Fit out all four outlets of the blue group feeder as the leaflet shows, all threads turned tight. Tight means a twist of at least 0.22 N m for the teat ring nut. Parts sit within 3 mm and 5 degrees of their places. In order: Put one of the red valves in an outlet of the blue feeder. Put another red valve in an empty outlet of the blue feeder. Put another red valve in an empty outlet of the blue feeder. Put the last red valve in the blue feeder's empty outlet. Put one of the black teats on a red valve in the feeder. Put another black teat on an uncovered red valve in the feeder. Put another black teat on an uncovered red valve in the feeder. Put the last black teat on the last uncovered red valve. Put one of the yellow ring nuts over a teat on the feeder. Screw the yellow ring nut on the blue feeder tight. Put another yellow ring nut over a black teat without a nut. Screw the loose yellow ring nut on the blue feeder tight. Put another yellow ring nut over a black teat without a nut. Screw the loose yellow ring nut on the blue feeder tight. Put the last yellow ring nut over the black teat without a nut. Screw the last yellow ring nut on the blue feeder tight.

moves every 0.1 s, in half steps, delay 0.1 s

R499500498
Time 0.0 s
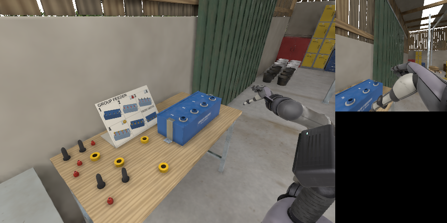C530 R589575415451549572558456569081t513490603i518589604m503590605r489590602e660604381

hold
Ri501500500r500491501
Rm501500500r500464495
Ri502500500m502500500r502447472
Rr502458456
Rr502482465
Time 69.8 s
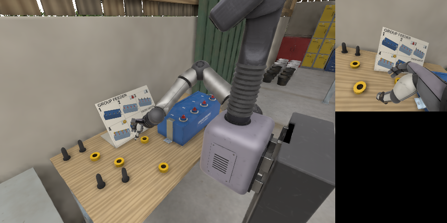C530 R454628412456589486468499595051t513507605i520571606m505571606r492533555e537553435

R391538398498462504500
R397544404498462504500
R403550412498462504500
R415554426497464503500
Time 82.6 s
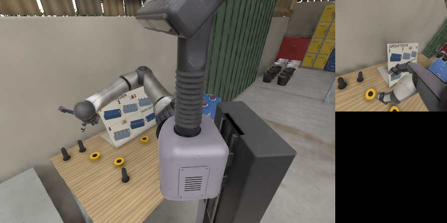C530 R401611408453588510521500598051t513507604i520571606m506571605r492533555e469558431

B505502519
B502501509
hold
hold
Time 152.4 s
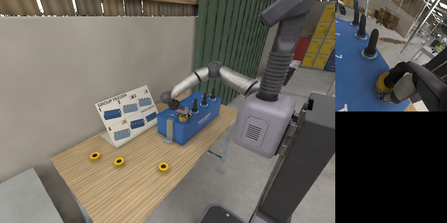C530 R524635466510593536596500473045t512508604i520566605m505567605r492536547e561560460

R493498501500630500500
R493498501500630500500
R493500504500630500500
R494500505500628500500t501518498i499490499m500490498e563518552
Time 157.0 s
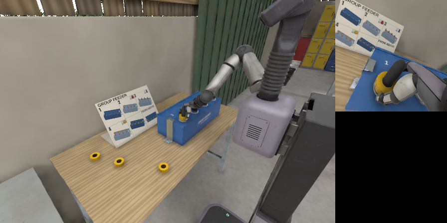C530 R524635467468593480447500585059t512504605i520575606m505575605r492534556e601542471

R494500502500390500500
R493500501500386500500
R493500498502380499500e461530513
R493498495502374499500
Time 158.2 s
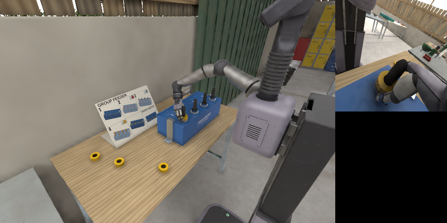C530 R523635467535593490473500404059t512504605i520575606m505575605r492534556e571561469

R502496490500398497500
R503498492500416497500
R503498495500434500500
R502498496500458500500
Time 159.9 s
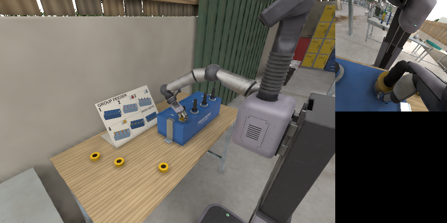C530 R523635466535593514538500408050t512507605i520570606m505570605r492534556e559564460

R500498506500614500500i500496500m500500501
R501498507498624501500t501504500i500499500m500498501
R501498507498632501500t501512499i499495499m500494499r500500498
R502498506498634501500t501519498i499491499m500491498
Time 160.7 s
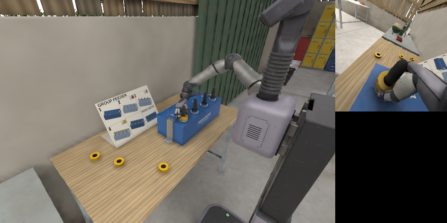C530 R523635466517593467412500453046t514510605i521568606m506569605r492534553e591552474

R507498502500632500500t499520496i498489498r500500498
R507498502500632500500
R507498499500630500500t500521496m499490498r500500498e529484494
R507498499502628499500
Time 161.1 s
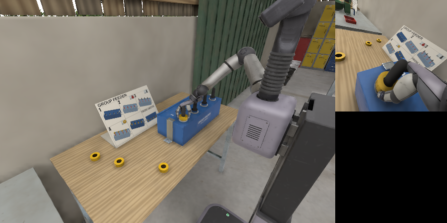C530 R523635466488592464405500533045t513509604i520567605m506568605r492534550e604544472

R509498498502628499500
R509498498502630499500t502522496i499491499m500491498r500501498
R507498496503632500500
R506498495503634500500
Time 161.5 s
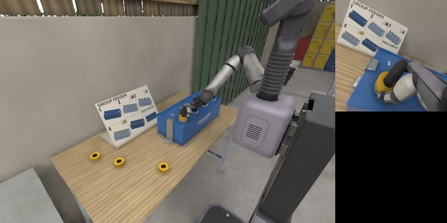C530 R523635466466592483457501590045t513509604i520567605m505567605r492534548e600543472

R503498495502634499500
R502498493502634499500t500522497r500501500
R502498493500634500500
R499498493500634500500
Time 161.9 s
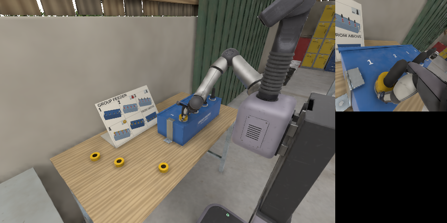C530 R524635466465593514537500593046t513509604i520566605m505567605r492535547e578546466

R499498493500634500500
R496498493500634500500
R495498494500632500500t502523496i499492499
R495498497500630500500
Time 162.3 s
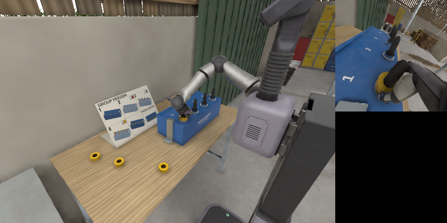C530 R524635466486593535594501535045t512509605i520566605m505567605r492536547e565554462

R495498497500618500500
R496498498500604500500
R496498498500586500500
R497498500500568500500
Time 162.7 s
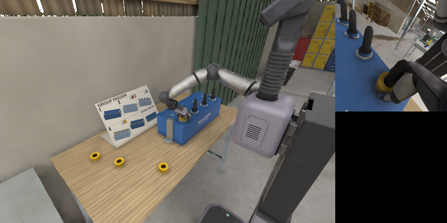C530 R524635466511593536595500469045t512509604i520567605m505568605r492536547e560563461

R499498498500542500500
hold
hold
hold
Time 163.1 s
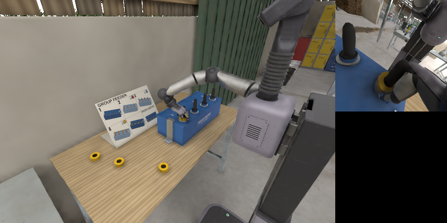C530 R523636466524593529576500435045t512510604i520567605m505568605r492536547e560567462

hold
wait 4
R499498496500518500500t503524496i498489499m500489498
R497498497500534500500i498489498
R499498498500540500500
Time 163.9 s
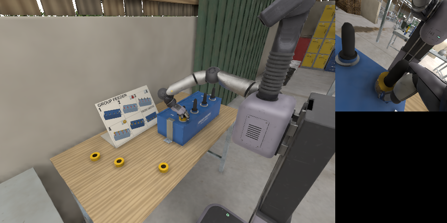C530 R523636466525593528574500433045t512510604i520567606m505568605r492536547e560567462

R499496498500538500500
R499496498500534500500
R499498498500532500500
R499498498500532500500
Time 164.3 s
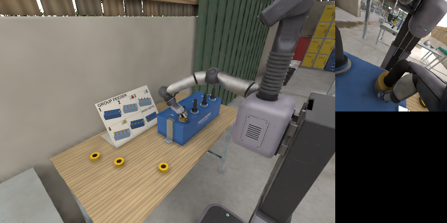C530 R523636466531593521557500418045t513510604i520567605m505568605r492536547e561569464

R499496498500532500500
R499496498500532500500
R499498498501532502500
R499498498501532502500
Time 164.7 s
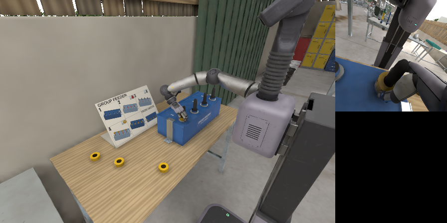C530 R523636466535593514539500408045t513510605i520568605m505568605r492536547e563570465

R499496498500532500500
R499496498500532500500
R499496498500532500500t500524495
R499496498500532500500
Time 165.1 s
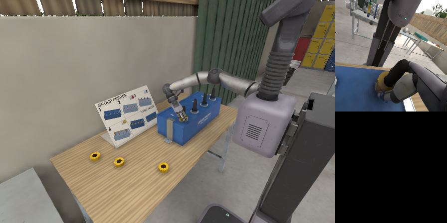C530 R523636466536593507520500402045t513510605i520568605m505568605r492536547e566570468

R499496498500532500500
R499498498500532500500e526506518
R499498498500530500500
R499498498500524500500e526514518
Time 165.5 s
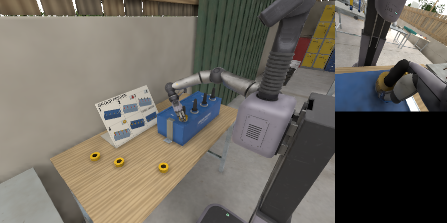C530 R523636466537593500501500400045t512510604i520568605m505568605r492536547e570570470

R499496498500518500500
R499496498500514500500
R499498498500510500500
R499498498500510500500e511506506
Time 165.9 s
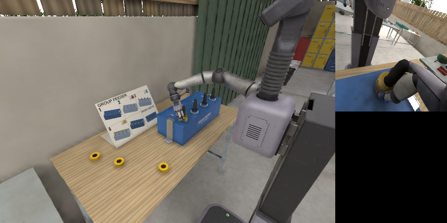C530 R523636466537593495488500401045t512510604i520568605m505568606r492536547e574572473

R499498498500512500500e509508508
R499496498500518500500
R499496498500524500500
R497496500500530500500e531508515
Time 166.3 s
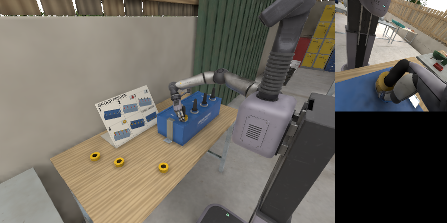C530 R523636466536593492480500402045t512510604i520568605m505568606r492536547e576573474

R497498500500532500500
R497496500500532500500
R498496501500532500500
R498496501500532500500
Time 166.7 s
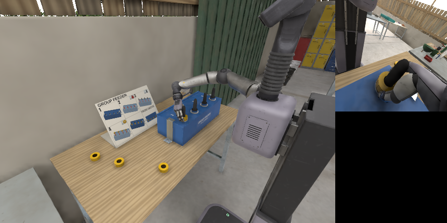C530 R523636466535593486463500407045t512510604i520568605m505568606r492536547e582574477

R498498501500530500500
R497496500500522500500
hold
Rt502523496m500487497
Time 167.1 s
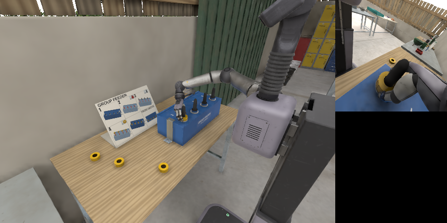C530 R523636466532593480447500415045t511511604i520568605m505569606r492536547e587573479

hold
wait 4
Rt503524496
hold
hold
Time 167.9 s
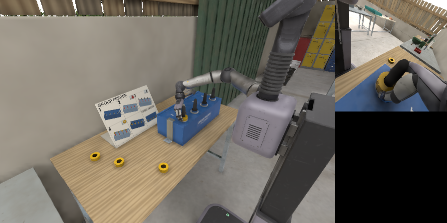C530 R523636466532593479446500416045t511510605i520568605m505569606r492536547e587573479

hold
hold
R497498500501510502500
R498498501501518502500
R498498501500516500500
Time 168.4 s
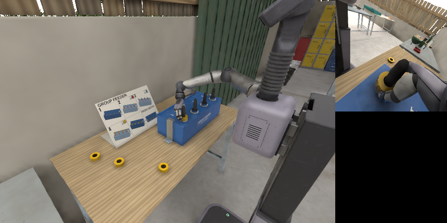C530 R523636466531593479443500418045t512510605i520568605m505568606r492536547e588573479

hold
Rt504524495
hold
hold
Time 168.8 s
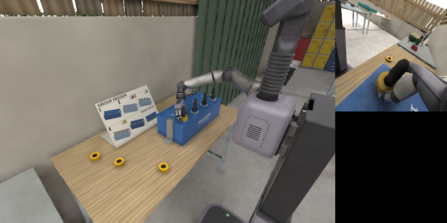C530 R523636466530593477439500421045t512510605i520568605m506569606r492536547e590572479

R497496500500508500500
R498496501500512500500
hold
hold
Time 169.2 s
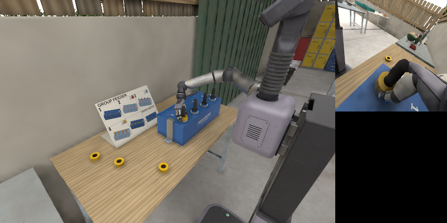C530 R523636466529593476436500423045t511511604i520568605m506569606r492536547e591572480

R497498500501504502500t506523495m499487496
hold
hold
hold
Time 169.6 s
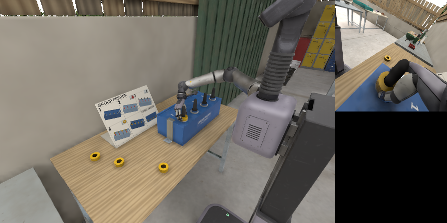C530 R523636466528593476435500424045t512510604i520568605m505569605r492536547e591572480

R497496500t504518498i499491499m500490498
R497494500t501506500i499497500m500497500
Rt500499500i500501500m500501500
R498488501t500498500i500502500m500502500
R500464500500506500500t500498500i500503500m500503500
R502434499500514500500t500497500i500504500m500504500e530476504
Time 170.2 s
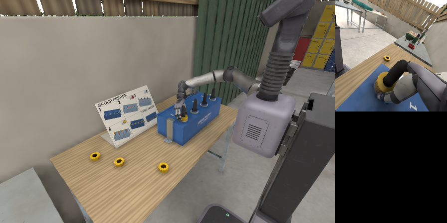C530 R523634466528593476435500424050t511508604i521570605m506571606r492536547e592572480

R503396497500522500500t501489500i499511500m500511500r500499504
R498376491500526500500t501485500i499514500m500514500r500498505
R480396459500522500500r500498505
R459438422500518500500r500499504
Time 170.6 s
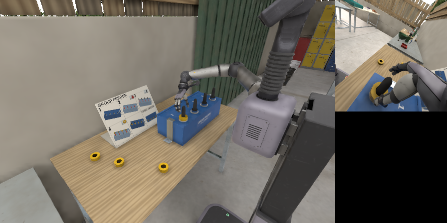C530 R523617466524593472425500434076t512495604i520584606m506584606r492534551e598565480

R440486391500512500500t500499500r500500503
R431518377500508500500
R432540371500506500500
R432554371500506500500r500500501
